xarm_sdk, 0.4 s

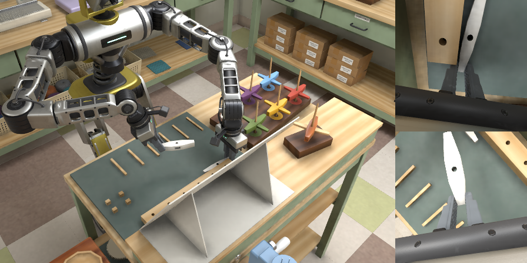R 460 -70 107, 19 37 -91, 89 -45 0, 16. L 578 130 22, 0 1 -100, -100 5 0, 14. Base. Camera 1229 -530 964, -58 46 -67, 62 78 0
right.set_servo_cartesian([460.2, -69.5, 107.1, 179.9, -24.8, 63.0])
right.set_gripper_position(127)
left.set_servo_cartesian([578.5, 130.2, 22.0, -179.9, 0.7, -93.1])
left.set_gripper_position(109)
base.move(0.0, 0.0, 0.0)

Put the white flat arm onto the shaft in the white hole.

right.set_servo_cartesian([460.3, -69.6, 107.1, 179.9, -24.9, 63.0])
right.set_gripper_position(0)
left.set_servo_cartesian([578.5, 130.3, 36.9, -179.9, 0.7, -93.0])
left.set_gripper_position(3)
